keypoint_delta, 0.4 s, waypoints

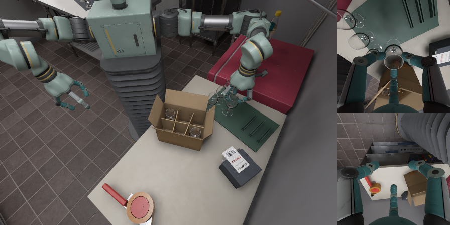R -401 494 391, 21 98 -1, 90 -19 40, 75, tips 0 -45 146, 40 23 146, -39 23 146. L 262 554 435, 0 100 0, 69 0 -73, 41, tips 0 28 147, 24 -14 146, -25 -14 146. Base. Camera 754, -5 83 55, 100 6 0

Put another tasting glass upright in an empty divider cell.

R500500500496501498504499501i500500500m500500500 L460389481490501512510500490t500492497i489506496m511506496 B500500500
